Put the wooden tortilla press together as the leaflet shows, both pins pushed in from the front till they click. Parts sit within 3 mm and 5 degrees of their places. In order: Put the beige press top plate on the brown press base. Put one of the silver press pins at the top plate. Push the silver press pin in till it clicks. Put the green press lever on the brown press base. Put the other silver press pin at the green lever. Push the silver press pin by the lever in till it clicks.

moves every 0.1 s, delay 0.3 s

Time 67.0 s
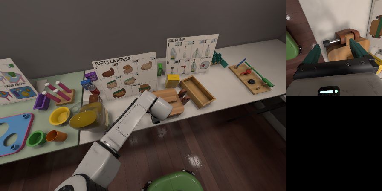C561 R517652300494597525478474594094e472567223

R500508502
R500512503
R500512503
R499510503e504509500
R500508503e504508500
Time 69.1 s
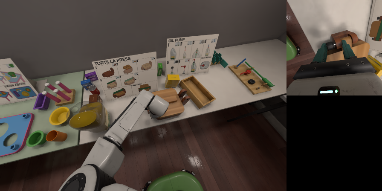C561 R515657305494597525478474594049e474571227

R499500502501500500488
R499499503
R499499503
hold
R500499502
hold
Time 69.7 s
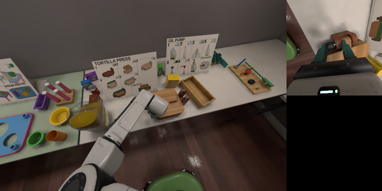C561 R515657306494597525478474594049e474571227

hold
hold
hold
R500500500500500500510
R500500500500500500509
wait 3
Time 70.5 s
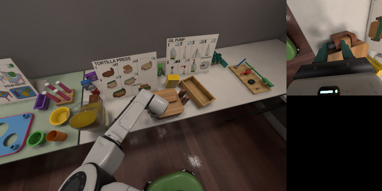C561 R515657306494597525478474594048e474571228

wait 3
R501487497
R503472494500500501513
R508458498498499502500
R516451505495498504500
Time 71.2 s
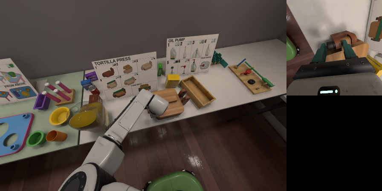C561 R515657306494597525478474594053e473570227

R524449517493498506500
R530451526492498507500
R534454532491498507500
R535456535490497508500e528477579
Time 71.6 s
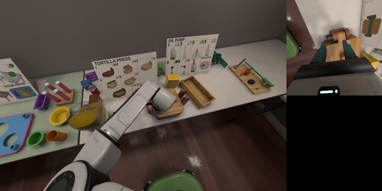C561 R520639307490597521477477595060e472562238

R536458536490497508500e537475577
R536460537490497508500e541464572
R535461537491498508500e546449567
R535460538492498508500e551443559
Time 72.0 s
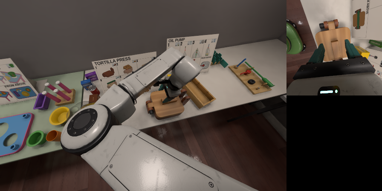C561 R534619320479597508475487596066e483553270

R535460537493498507500e552450547
R533462534494498505500
R526469526
R517478518e525477513
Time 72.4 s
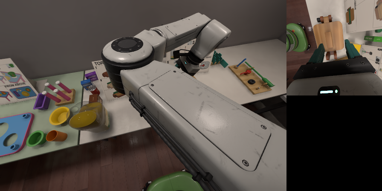C561 R549603336468594494473497596066e504532295

R508489509e513480506
hold
R500501500500500500500
hold
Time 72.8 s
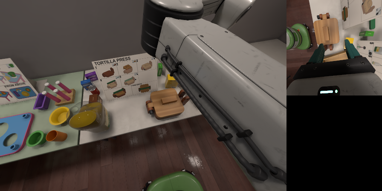C561 R558591346464593489472500596066e516523302

hold
B502501500
B505503500
B509506500
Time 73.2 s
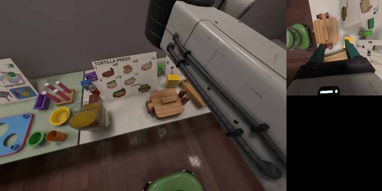C561 R559591347465593489472500596066e516523302

B513508500
B516510500
B520512501
B523515501
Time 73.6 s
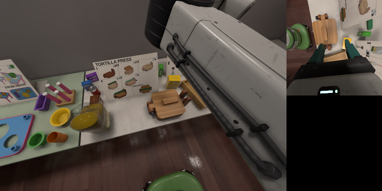C561 R559591347465593489472500596066e516523302

B526517500
R500499499 B529518500
B531519501
B533520500
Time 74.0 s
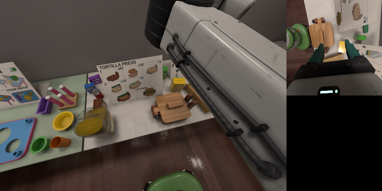C561 R559591347465593489472500596066e516523302

B535522500
B536523501
B537523501
B537523500
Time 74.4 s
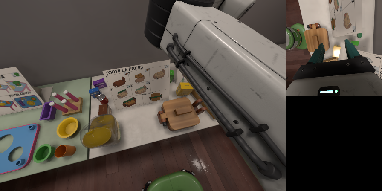C561 R559591347464593489472500596066e516523302

B537523500
B537523501
B536522501
B535521500
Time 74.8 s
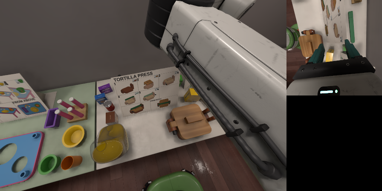C561 R559591347465593489472500596066e516523302

B533521500
B531520500
B529518500
B526516501
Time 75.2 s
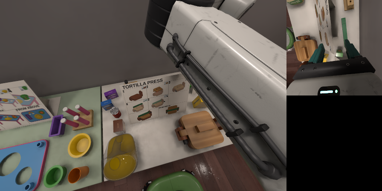C561 R559591346465593489472500596066e516523301

B523514501
B520513500
B517511500
B514508500
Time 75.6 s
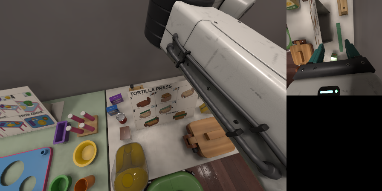C561 R559591347465593489472500596066e516523302

B510505500
B505503500
hold
hold
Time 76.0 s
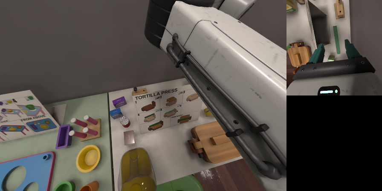C561 R559591346465593489472500596066e516523301

hold
R500512500500500500504
R500527500
R501545500
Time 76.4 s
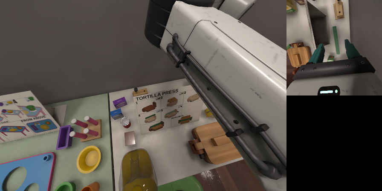C561 R559591347465593490472500596066e516523302

R501556500500501500500e506531502
R502563499e509533502
R503564500e511534501
R504565500501501500500e515537501
